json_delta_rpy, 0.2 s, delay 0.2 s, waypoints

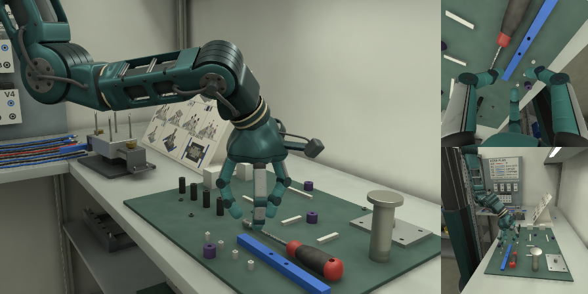R 392 -304 80, -1 -1 -100, -100 2 1, 44, tips 0 -30 153, 26 15 152, -26 15 152. Base. Camera -10 -811 361, 53 81 -26, 83 -55 0

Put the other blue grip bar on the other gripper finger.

{"arm": {"position": {"x": -1.1, "y": 9.0, "z": -4.2}, "rotation": {"roll": 0.2, "pitch": 0.0, "yaw": 0.0}, "grip": 0.31, "index": {"index_x": -1.0, "index_y": -0.5, "index_z": -0.3}, "middle": {"middle_x": -0.2, "middle_y": 0.2, "middle_z": 0.1}}}
